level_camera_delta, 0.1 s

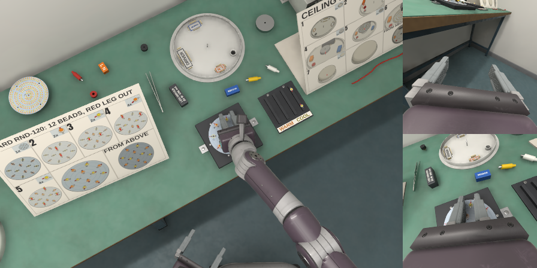R 72 1385 410, -23 60 76, 96 0 28, 22. L 10 1480 51, 50 26 83, 86 -2 -51, 94. Base. Camera 2218, 0 97 25, 100 0 0

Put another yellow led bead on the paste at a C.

R509488502 L500500500 B500500500
